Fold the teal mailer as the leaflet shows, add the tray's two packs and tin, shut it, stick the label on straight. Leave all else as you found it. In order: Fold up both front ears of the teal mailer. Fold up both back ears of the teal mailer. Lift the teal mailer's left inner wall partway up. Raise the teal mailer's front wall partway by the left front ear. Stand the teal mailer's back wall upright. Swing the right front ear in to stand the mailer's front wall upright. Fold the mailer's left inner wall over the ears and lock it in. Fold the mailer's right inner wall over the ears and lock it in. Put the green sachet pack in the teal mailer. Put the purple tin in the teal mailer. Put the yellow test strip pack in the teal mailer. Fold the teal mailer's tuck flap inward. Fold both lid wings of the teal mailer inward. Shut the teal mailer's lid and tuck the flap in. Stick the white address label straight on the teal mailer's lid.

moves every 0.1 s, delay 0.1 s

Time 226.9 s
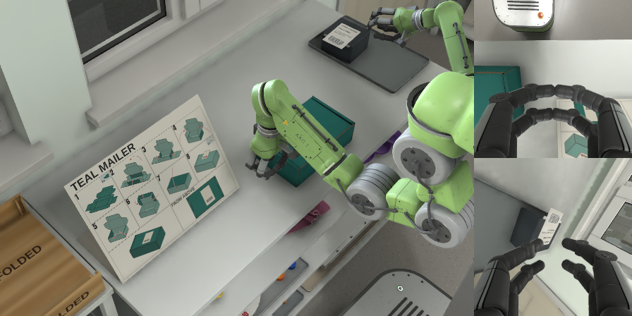C549 R607800642435556552433425497025t519479647i518521647m482521647r482479647e657784535 L518804502501600500428500430000t519508631i518495630m482494631r482506631e573765454

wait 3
Lt500499499
Lr500498498
Lm500503498
R501500499
R499501499500501502500
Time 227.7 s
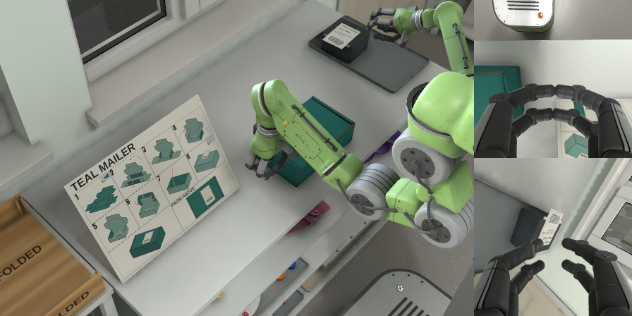C549 R607800642436556552433425497025t519479647i518521647m482521647r482479647e657784535 L518804502501600500428500430000t519508630i518495630m482494630r482507630e573765454

R487513498500504514500
R474527495501508528500
R475534487500509536500
R481534478500509537500 Li500502499
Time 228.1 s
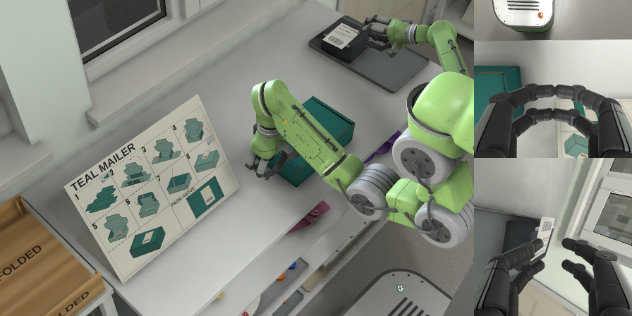C549 R598809640425531558463407502025t519479647i518521647m482521647r482479647e658789527 L518804502501600500428500430000t519508630i518495630m482494630r482507630e573765454

R489531474499507533500
R493529475498505528500
R487520491499503518500 Lm500502498
R478513510500501509500t500502500i500498500m500498500r500502500 Lt500499499
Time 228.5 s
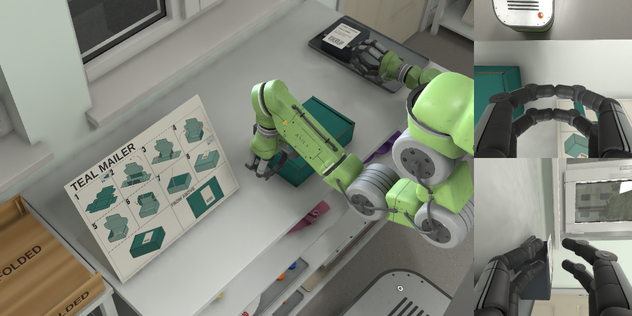C549 R593820632423502564502400506025t519479647i518521647m482521647r482479647e658794520 L518804501501600500428500430000t519508630i518495630m482494630r482507630e573765454

R475506518t500504499i500495499m500495499r500504499
R478502517t500503500i500498500m500498500r500501500 Lr500498499
R482499514t500505500i500495500m500495500r500504500
R485499511t500505500i500496500m500496500
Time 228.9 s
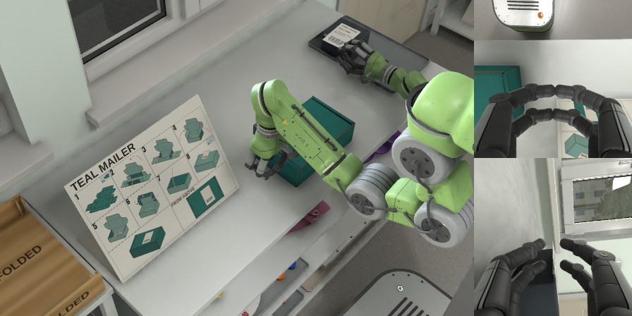C549 R583822640423500564505400505018t519483647i518518647m482518647r482481646e653792531 L518804502501600499428500430000t519509630i518495630m482494630r482507630e573765454

R488498509t500506500i500495500m500495500r500504500
R491498506t500506500i500495500m500495500r500505500
R496500503t500505500i500495500m500495500 Lm500502499
R499500501t500506500i500495500m500495500r500505500
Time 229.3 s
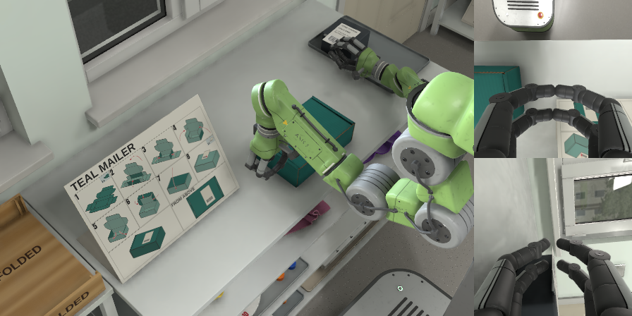C549 R579821643423500564505400505004t519491647i518511647m482512647r482487646e651791536 L518804502501600500428500430000t519509630i518495630m482494630r482507630e574765454

Rt500505500i500495500m500495500r500505500
R500498499499500501500i500495500m500495500r500505500
Ri500495500m500495500r500505500
Rr500505500
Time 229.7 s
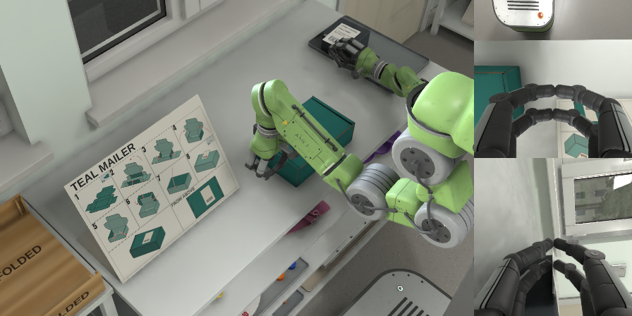C549 R579821643423500564506400506000t519494647i518508647m482507647r482492647e651791536 L518804502501600500428500430000t519509630i518495630m482494630r482507630e574765454

Rt500505498i500494497m500495498r500504498
R500499500m500495497
Rr500504497
hold
